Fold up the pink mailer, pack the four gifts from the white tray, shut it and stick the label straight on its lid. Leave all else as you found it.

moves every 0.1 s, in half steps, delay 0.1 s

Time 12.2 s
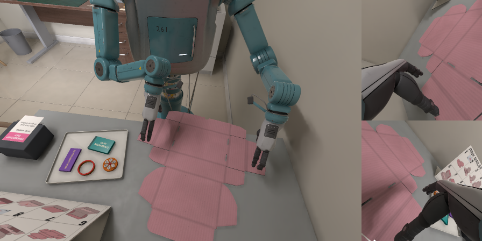C550 R477630353490599510479508402096t529474617i523614621m505619622e428606406 L575630325514599503534492594092t515507624i521403627m504398626e593592414

Rt511494494i501506497m500514493
Rt513494494m500512493
Rt511496495i500506497m500509495
Rt508498496i500505496m500507496
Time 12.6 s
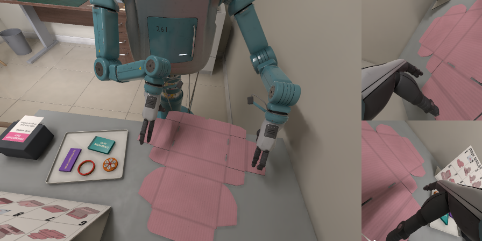C550 R477630353490599510479508402096t543471613i524619618m505636613e428606406 L575630325514599503534492594092t515507624i521403627m504398626e593592414

Rt510497494i500505496m500505497
Rt510498495i501506496m500505498
Rt506499497i501510493m500504498
Rt506500498i501509493m500504498 B499501501
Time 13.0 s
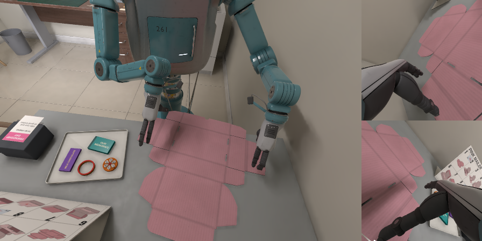C550 R477630353490599510479508402096t556469608i525627613m505644609e428606406 L575630325514599503534492594092t515507624i521403627m504398626e593592414

Rt509500496m500505497 B494503511
Rt510500495i501506494m500504496 B484505528
Rt511498492i501507493m500505496 B477507541
Rt510498492i501507493m500504496 B476508542
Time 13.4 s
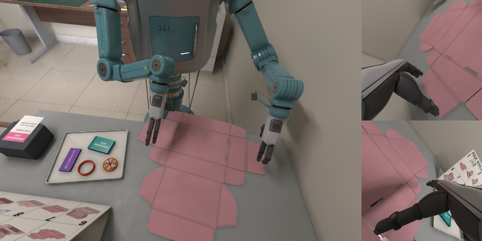C550 R485630356489599510485508402096t566472605i526636605m505649606e431606407 L584630334514599504529492595092t515507624i521403627m504398626e595592421

Rt510500492i501506493 B482506530
Rt510502493 B493503513
Rt508502495i500502497m500501499
hold
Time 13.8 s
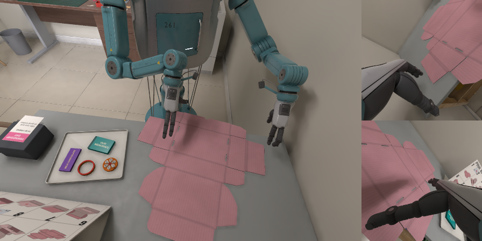C550 R495630363488599509492508401096t579472595i527643597m505653602e439606409 L595630348514599505522492597092t515508624i521403627m504398626e601592439

Rt505501497
Rt507502495
Rt508502493
Rt508501491
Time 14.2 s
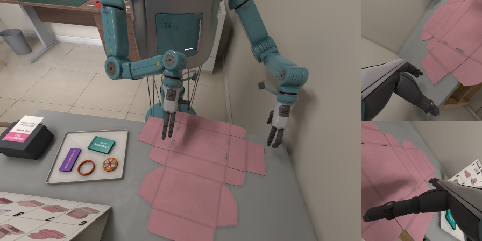C550 R494630362489599509492508401096t587475591i527643597m505654602e438606409 L595630347514599505522492597092t515507624i521403627m504398626e601592438

Rt508502491
L500500500
Rt504502496
Rt500501501
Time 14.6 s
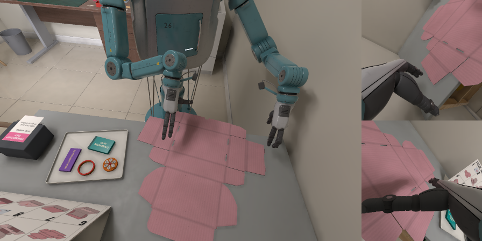C550 R494630362489599509492508401096t596477581i527643597m505654602e438606409 L595630347514599505522492597092t515507624i521403627m504398626e601592438

Rt503501497
Rt503501497
Rt504501496
Rt505502495
Rt505502493
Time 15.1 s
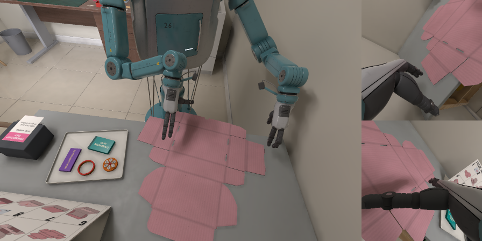C550 R494630362489599509492508401096t599479578i527643597m505654602e438606409 L595630347514599505522492597092t515507624i521403627m504398626e601592438

Rt507502489
Rt506501489
Rt505502491
Rt505503490
